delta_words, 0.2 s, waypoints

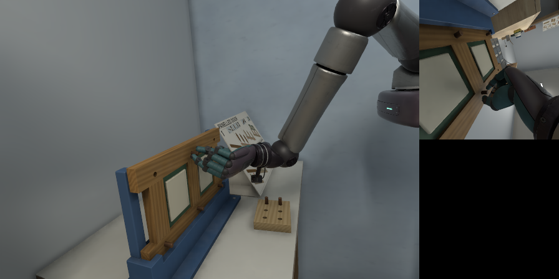R -41 148 541, -89 -40 19, -34 33 -88, 8, tips 15 30 124, 15 62 126, 6 44 68, -10 41 60, -22 40 54. Base. Camera 377, -2 21 98, 100 9 0

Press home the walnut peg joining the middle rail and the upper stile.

R right 2 open 2t500499500i500503500m500501504r500500502l500500502 B500500500
